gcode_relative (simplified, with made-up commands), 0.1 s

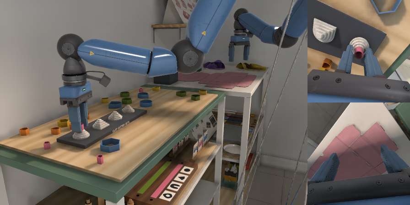R 591 -276 152, 0 0 -100, 0 100 0, 94. L 264 657 59, 0 0 -100, -75 67 0, 28. Base. Camera -490 789 335, 86 -43 -28, -45 -89 -2

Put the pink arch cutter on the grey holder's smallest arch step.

T2 G91 G1 X-0.4 Y0.3 Z5.6
